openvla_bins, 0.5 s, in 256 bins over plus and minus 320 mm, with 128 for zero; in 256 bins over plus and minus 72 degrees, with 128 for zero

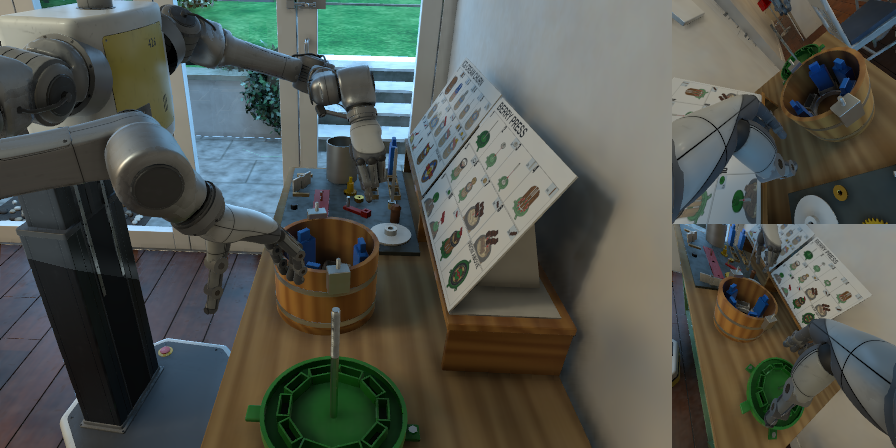R -119 83 670, -2 87 50, 79 -30 54, 104, tips 9 -10 133, 25 112 135, 6 113 135, -11 113 131. L 66 -74 1074, 10 86 51, -16 -49 86, 24, tips 14 -23 134, 17 -79 135, 7 -47 81, -11 -44 71. Base. Camera 1463, 2 -87 -50

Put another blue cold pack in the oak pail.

128 128 128 128 128 128 255 128 128 128 128 128 128 128 128 128 128 128 128 134 99 178 127 131 134 59 128 128 128 128 128 128 128 128 128 128 128 128 128 128 128
